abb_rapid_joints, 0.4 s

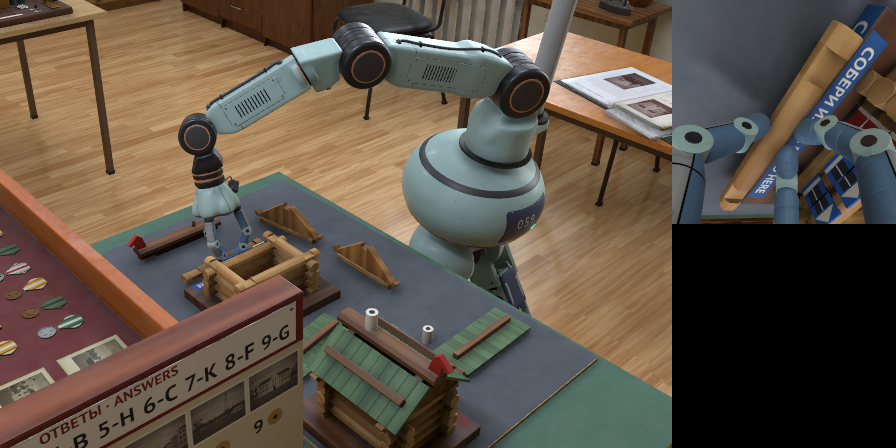R joints 114 72 50 25 71 -125, -235 -623 48, 31 -1 -95, 95 -1 31, 19, tips 0 -21 147, 13 10 144, -12 10 145. Torso joints 272. Base. Camera 888 -1419 965, -61 60 -53, 69 72 2
MoveAbsJ [114.1,71.8,50.1,25.3,70.9,-124.6], vmax, fine, tool0;
g_MoveTo 18.9;
Set_thumb [0.0,-20.7,146.9];
Set_index [12.6,10.1,144.3];
Set_middle [-11.9,9.8,144.6];
Set_torso [272.1];
Set_base [0.0,0.0,0.0];

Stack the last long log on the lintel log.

MoveAbsJ [112.2,60.9,56.7,25.2,74.1,-121.1], vmax, fine, tool0;
g_MoveTo 3.2;
Set_thumb [0.0,-14.6,143.9];
Set_index [10.6,6.6,142.8];
Set_middle [-10.4,6.2,143.1];
Set_base [0.0,0.1,0.0];
